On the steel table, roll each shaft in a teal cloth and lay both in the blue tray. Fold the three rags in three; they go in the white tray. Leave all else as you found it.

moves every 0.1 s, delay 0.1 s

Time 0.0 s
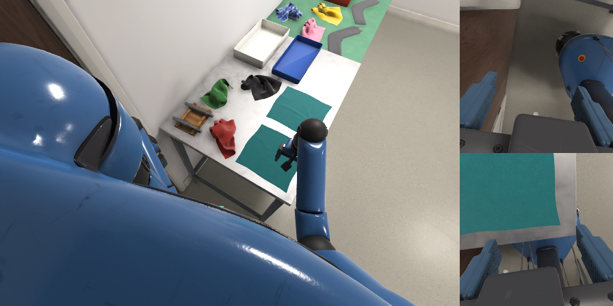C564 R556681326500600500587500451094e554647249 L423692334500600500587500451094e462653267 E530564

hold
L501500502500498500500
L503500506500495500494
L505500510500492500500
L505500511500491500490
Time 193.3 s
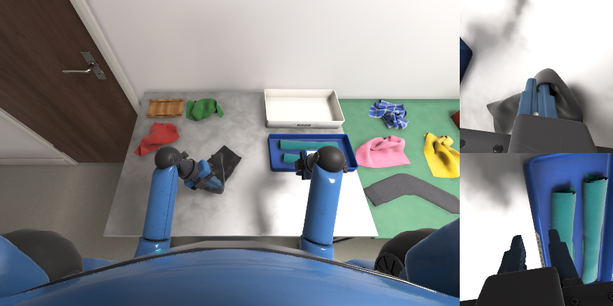C560 R565677334499594534497466594030e553654241 L490680316558581497424553462003e445654241 E500560

hold
L500500500
hold
R498500501
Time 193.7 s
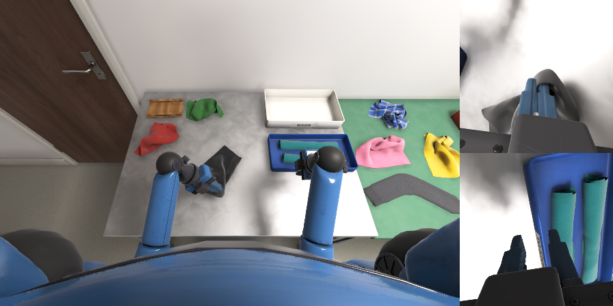C560 R565677334499594534497466594030e553654241 L490682314558582498424553463003e445653238 E500560

R488500504498499500500
R477500508497499499505
R469500513496499499500
R464501515495498499509
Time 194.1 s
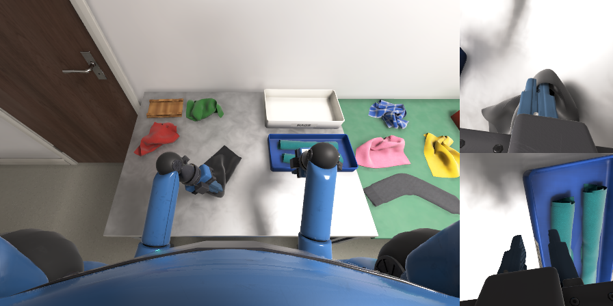C560 R561677335499595532497468595030e554654244 L490682314558582498424553463003e445653239 E500560

R460500516495498500500
R456500516494498500513
R455500516494498500500
R454500515494498500500
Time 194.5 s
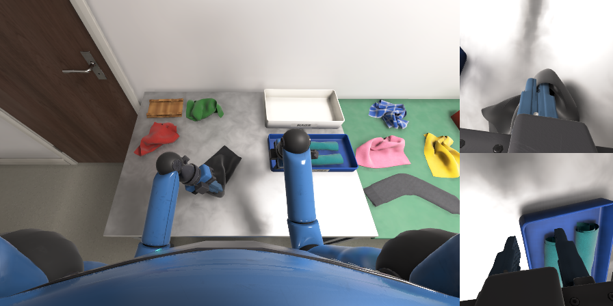C560 R542678342500597524493476597044e552653256 L490682314558582498424553463003e445653238 E500560

R455500512494498500500
R456500509494498500500
R456502507494498500500
R455504505494498500500
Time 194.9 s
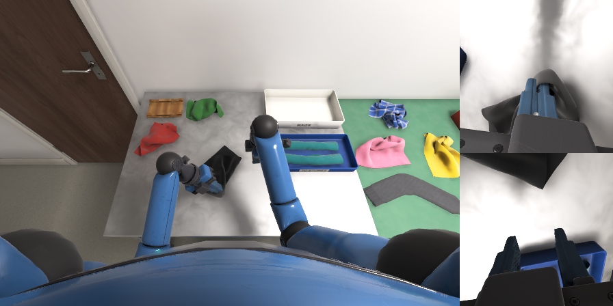C560 R521678348500599515490485598044e546650269 L490682314558582498424553463003e445653238 E500560

R454507503494498500500
R453510502494498501500
R456512502495499501500
R461514501495499500500
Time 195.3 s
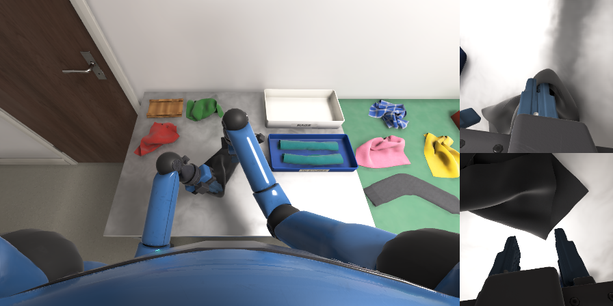C560 R501681349501600505488495599044e536645279 L490682314558582498424553463003e445653238 E500560

R471515501
R481515500499499501500
R488517500
R491519500
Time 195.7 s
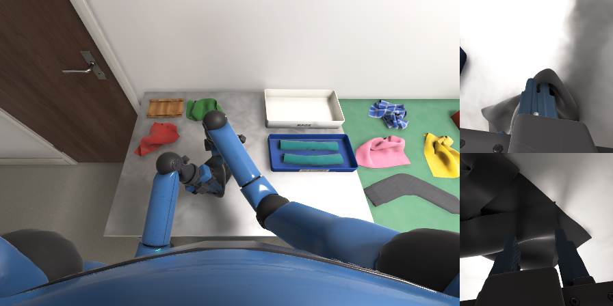C560 R487688350501600500486500599044e530642283 L490682314558582498424553463003e445653238 E500560

R494517500
R497514500
R499509500
R500506499
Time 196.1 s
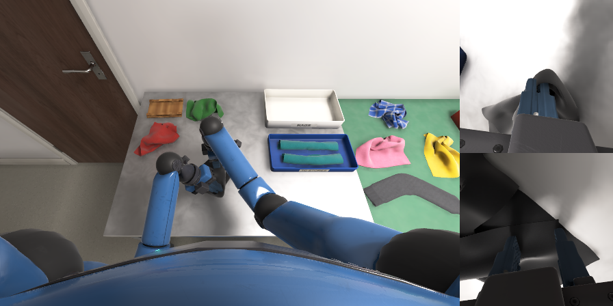C560 R484696350500600500486500599044e528641283 L490682314558582498424553463003e445653238 E500560

R500504500
R500503500
hold
hold
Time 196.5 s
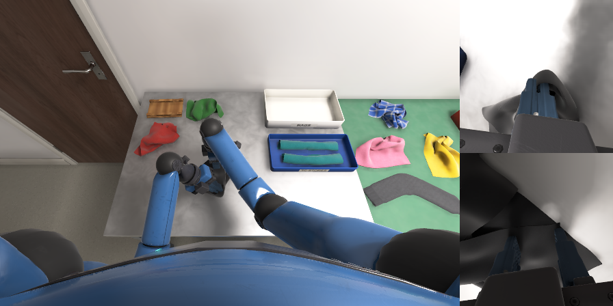C560 R484697350500600500486500599044e528641284 L490682314558582498424553463003e445653239 E500560

R500503499499500500493
R501503498499500500490
hold
R501503498500500499490
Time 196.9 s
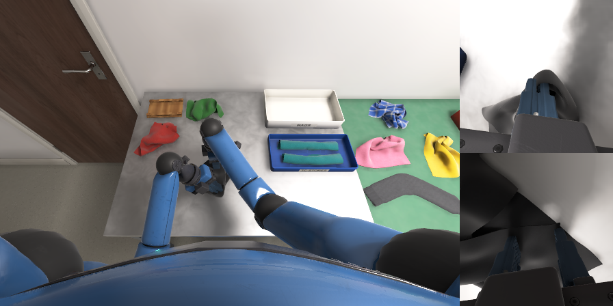C560 R484697350500600500486500599044e529642283 L490682314558582498424553463003e445653239 E500560

R501503497500500499493
R501503497499500500490
hold
R501503498499500500493
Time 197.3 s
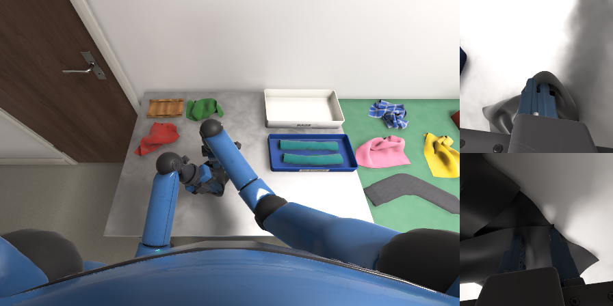C560 R484697349500600500486500599025e529642283 L490682314558582498424553463003e445653239 E500560

hold
R501503498500500500495
R501503497
R501503497500500499496
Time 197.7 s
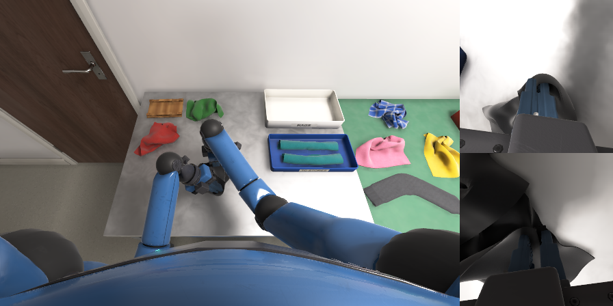C560 R484697349500600500486500599014e529642283 L490682314558582498424553463003e445653239 E500560

hold
R501503498499500500496
R501503497
hold
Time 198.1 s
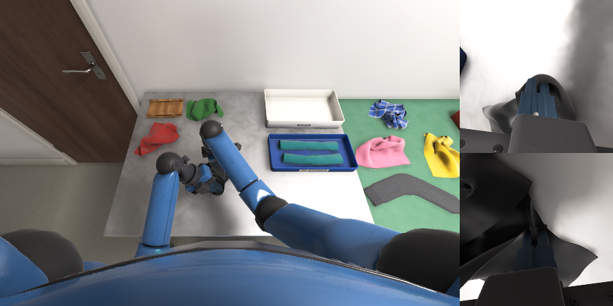C560 R484697348500600500486500599005e529642282 L490682314558582498424553463003e445653239 E500560

R501503498
R501503497
hold
hold
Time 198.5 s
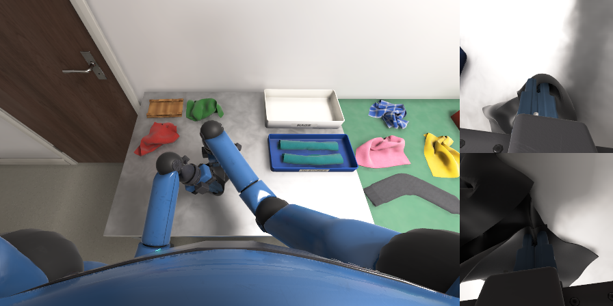C560 R484697348500600500486500599005e529643282 L490682314558582498424553463003e445653239 E500560

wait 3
R501498498
R502492498
R502486499
R501483499
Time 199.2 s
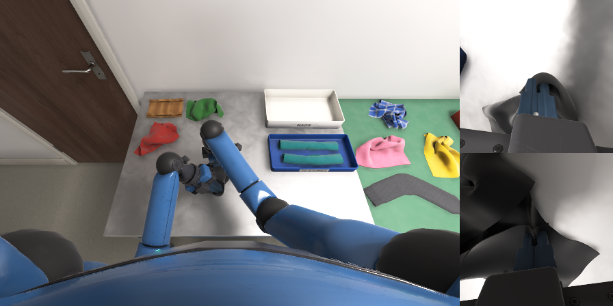C560 R485696347500600500486500599004e530643281 L490682314558582498424553463003e445653238 E500560

R501485498
R501488498
R501493499
hold
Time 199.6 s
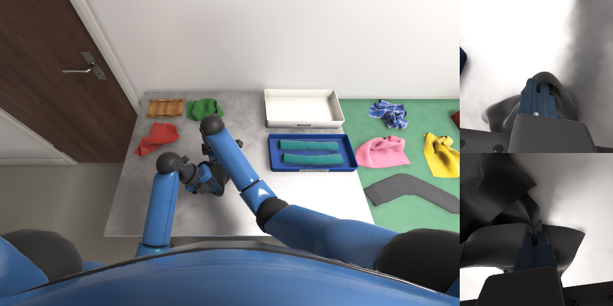C560 R485689346500600500486500599004e530643281 L490681314558582498424553463003e445653239 E500560

hold
hold
hold
R499506502501500500500
R498513504
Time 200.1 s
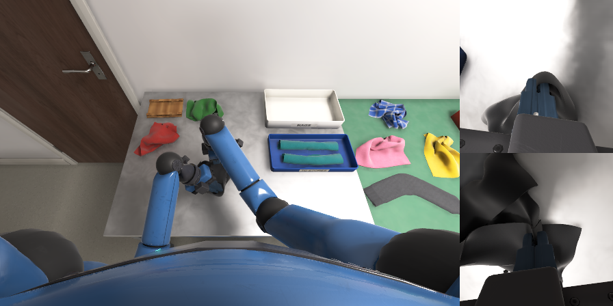C560 R485689346500600500486500599004e530643281 L490682314558582498424553463003e445653238 E500560

R497515505
R497514505500500500503
R499509504
R500503503500500500515
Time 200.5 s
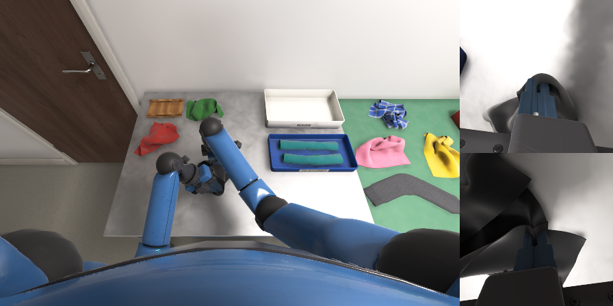C560 R484695348500600500486500599004e529642282 L490682314558582498424553463003e445653238 E500560

R500500502
R500499502501500500530
R500499502
R500499501500500500507
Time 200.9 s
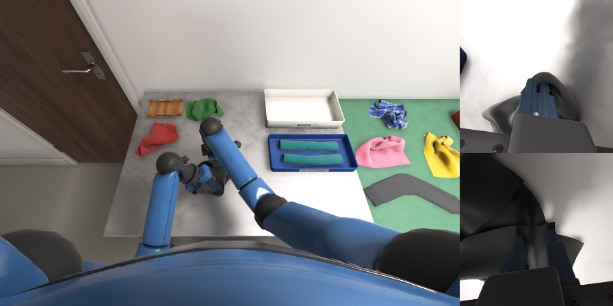C560 R484695350500600501486499599033e529642283 L490682314558582498424553463003e445653238 E500560

R500498501
R500497502500501500500
R501494502500505500500
R503489501500510500500
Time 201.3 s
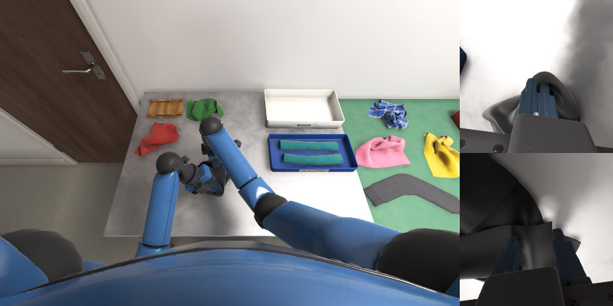C560 R484695350500600501486499599040e528641284 L490682314558582498424553463003e445653238 E500560

R504486501500514500500
R504485501500517500500
R504486502500518500500
R504489501500518500500
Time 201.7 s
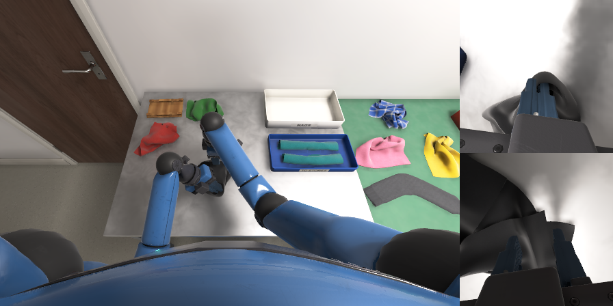C560 R485690351500600501504499600040e529641284 L490682314558582498424553463003e445653238 E500560

R504494501500517500500
R504497501500515500500
R504498501500515500500
R504498500500516500495
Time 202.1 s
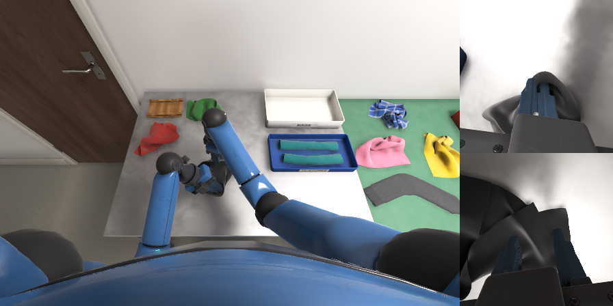C560 R487686352500600501530499595040e529641285 L490682314558582498424553463003e445653238 E500560

R504498500500517500500
R504498501500517501500
R504498501500517501505
R504498500500517500500
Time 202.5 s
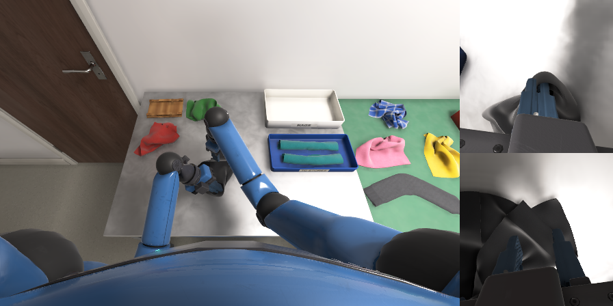C560 R489685352500600501556499583035e530641285 L490682314558582498424553463003e445653238 E500560

R503499500500517500500
R503499501500517500500
R504499501500517500500
R504499500500516500500
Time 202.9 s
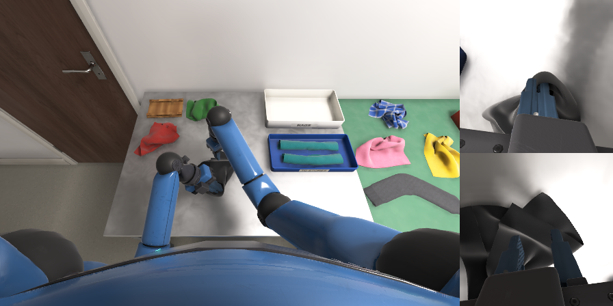C560 R491685352500600501576499565035e531642284 L490682314558582498424553463003e445653238 E500560

R504499500500515500500
R503499501500515500500
R503499501500514500500
R503499500500513500500
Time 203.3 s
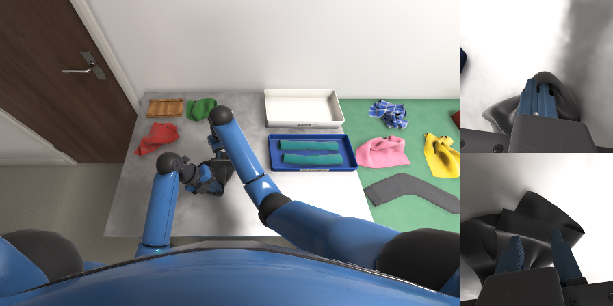C560 R492684353500600501590500544035e531642284 L490682314558582498424553463003e445653238 E500560

R503499500500511500500
R503499500500510500500
R502499500500509500500
R501500500500507500500
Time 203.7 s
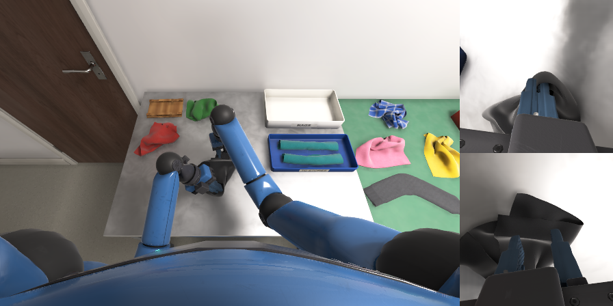C560 R493684353500600501596500529035e532642284 L490682314558582498424553463003e445653238 E500560

R501500500500504500500
hold
hold
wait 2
R499500500500497500500
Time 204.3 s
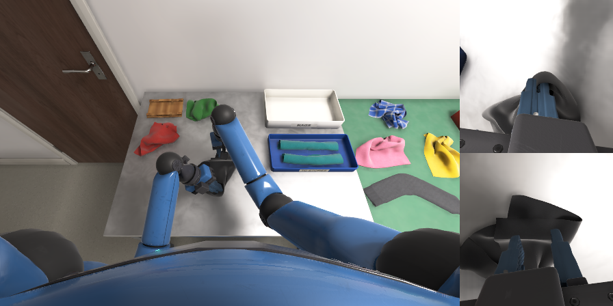C560 R494684353500600501598500521035e532642284 L490682314558582498424553463003e445653238 E500560

R498500501500493500495
R497500501500490500500
R497500501500489500492
R497500501500488500500
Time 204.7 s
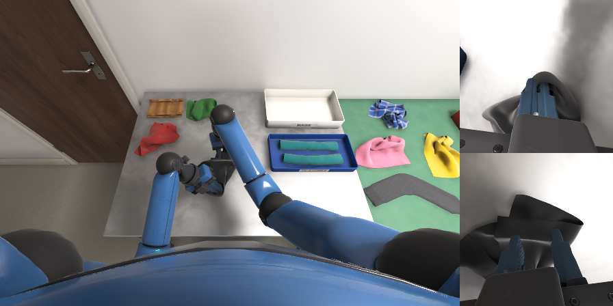C560 R493684353500600501596500528035e532642285 L490682314558582498424553463003e445653238 E500560

R497500502500488500500
R497500502500487500496
R497500502500486500491
R496500501500485500500
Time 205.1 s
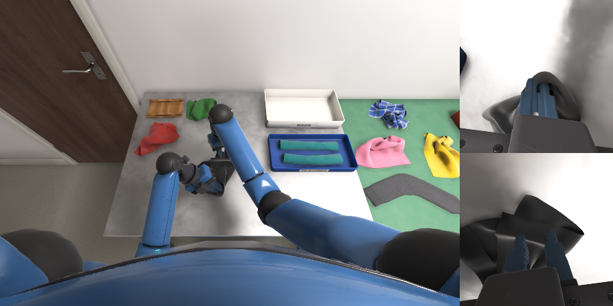C560 R492684354500600501588500547023e531641286 L490682314558582498424553463003e445653238 E500560

R496500501500485500496
R496501502499485500500
R496501502499484500496
R496500502500484500500
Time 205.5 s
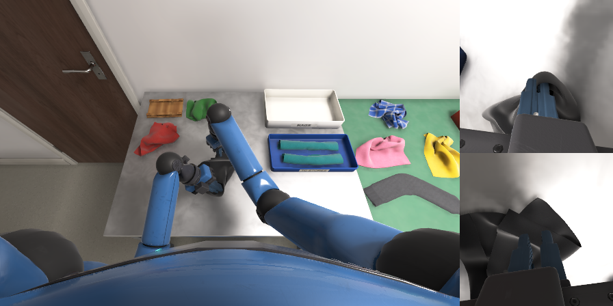C560 R490685355500600500575500567014e530640287 L490682314558582498424553463003e445653238 E500560

R496500501500484500500
R496501501500483500500
R495501501500483500500
R495501501500483500500
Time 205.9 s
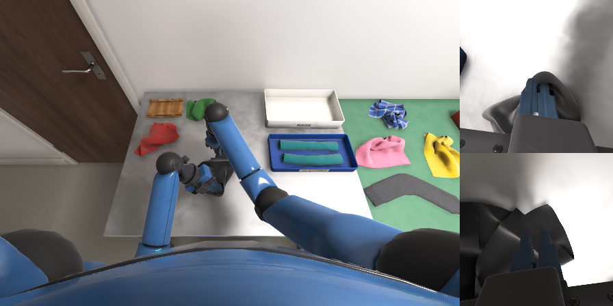C560 R488685355500600500555500584010e529639288 L490682314558582498424553463003e445653238 E500560

R495501501500483501489
R496501501500483501500
R496501501500484500500
R495501501500484500500
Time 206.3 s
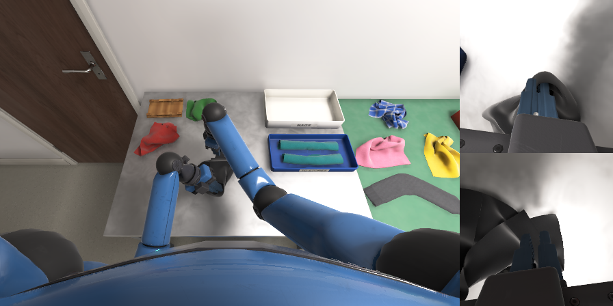C560 R486686356500600500534500594010e528638289 L490682314558582498424553463003e445653238 E500560

R495501501500484500500
R495501500500485500500
R495502500500485500500
R495504500500483500500
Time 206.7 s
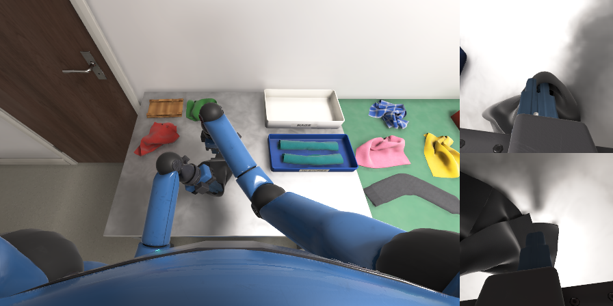C560 R484686356500600499510501600000e526637289 L490682314558582498424553463003e445653238 E500560

R494506499501482500500
R493507499501482500500
R493508499500482500500
R493508500500483500500
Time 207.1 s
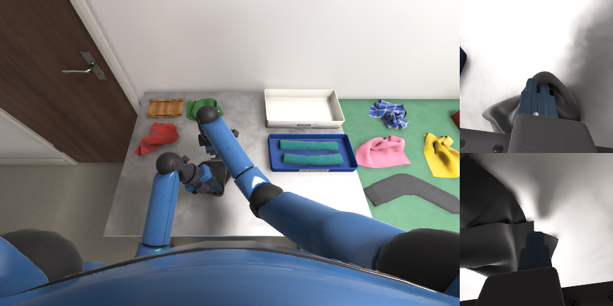C560 R481689356500600500480500598000e525637289 L490682314558582498424553463003e445653238 E500560

R494508500500485501500
R496508500500489501500
R497507500500493500500
R498506499500496500500
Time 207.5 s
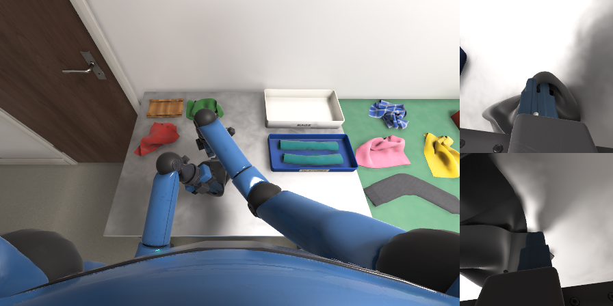C560 R479693356500600500458500591000e524636290 L490682314558582498424553463003e445653238 E500560

R500506499
R500505500
R500505500
R500504500
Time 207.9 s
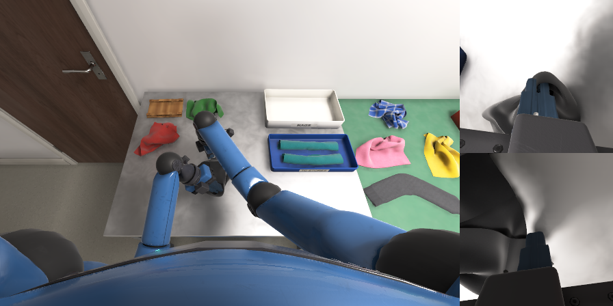C560 R478695356500600500455500589000e524636290 L490682314558582498424553463003e445653238 E500560

R500503500
R500502500
R500502500
R500502499
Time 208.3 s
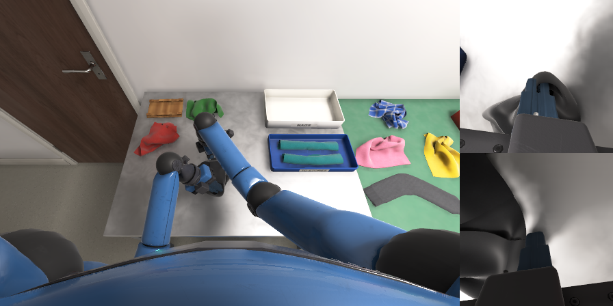C560 R478697356500600500455500589000e523636290 L490682314558582498424553463003e445653238 E500560

R500502499
hold
hold
R499502501 L499500501499499500500
R497502502 L498501503
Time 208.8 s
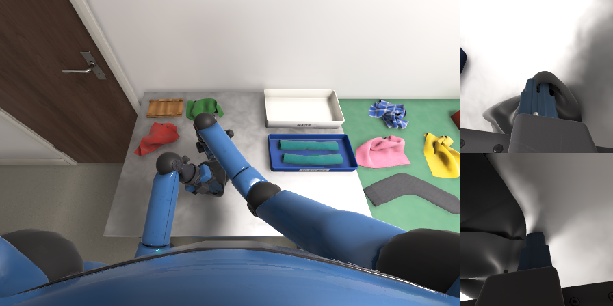C560 R478697356500600500455500589000e523636290 L490682314558582498424553463003e445653239 E500560

R495502504 L497502504499498499500
R493502505 L496502504498498498500
R493502505 L495502504498497498500
R493502505 L495502505498497498500
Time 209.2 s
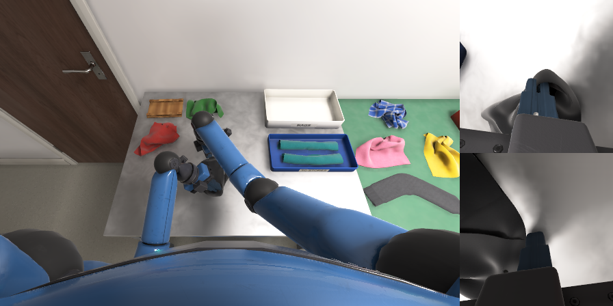C560 R476697358500600500455500589000e522634292 L489682316560580498426554459003e445654240 E500560

R492502506 L496502505498497498500
R491502506 L496502506498497498500
R492502506 L496503505498497498500
R492502506 L495503505498497498500
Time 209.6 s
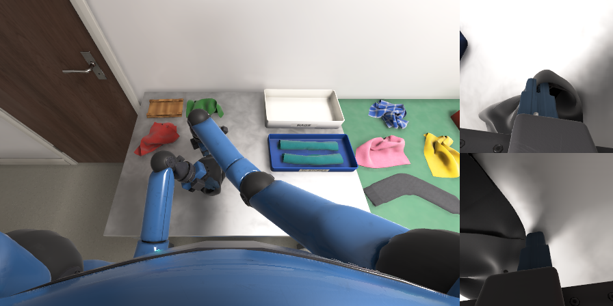C560 R472697360500600500455500589000e519630296 L487683318562578499430555454003e446654241 E500560

R492502506 L495502505498497498500
R493502505 L496502505499497498500
R493502505 L496502505499498498500
R494502505 L497502504498498498500
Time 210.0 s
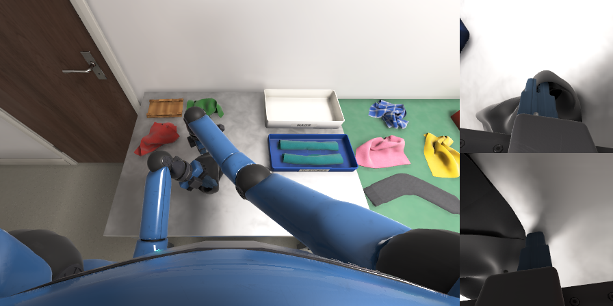C560 R469697363500600500455500589000e516626299 L485684320565576500434556450003e446654241 E500560

R495502504 L497501504
R496502503 L498501503499498499500
L499501501
hold
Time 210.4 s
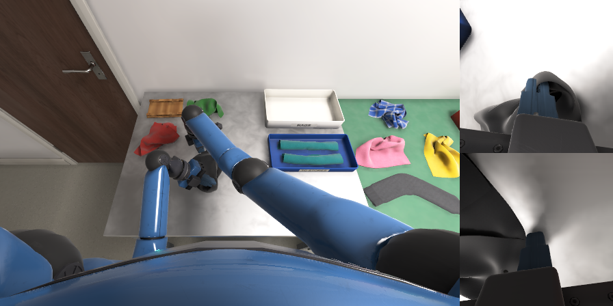C560 R467697364500600500455500589000e513622301 L484685321567575500436556447003e446654243 E500560

L500500500
hold
R499501500
R499500500 L501504498
R500498500 L503508494
R500495500 L505510492
